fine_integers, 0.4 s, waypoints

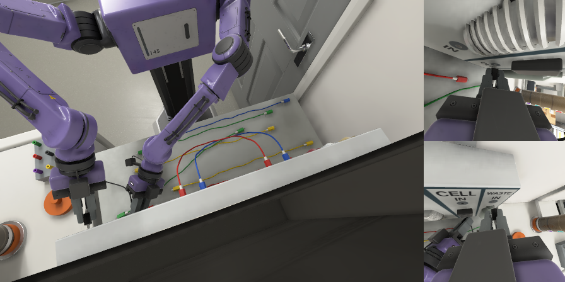R 598 -330 259, 63 -32 -70, -2 -92 40, 14. L 612 -268 98, 62 -58 -52, -1 -67 74, 14. Base. Camera 717 -67 776, -34 13 -93, 34 94 0
59823,-33040,25920,25819,1643,9284,1408,61242,-26795,9793,21962,3298,7754,1437,0,0,0

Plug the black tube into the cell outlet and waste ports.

59906,-33008,25906,25825,1645,9268,822,61297,-26719,9912,21893,3351,7902,851,-3,0,-1
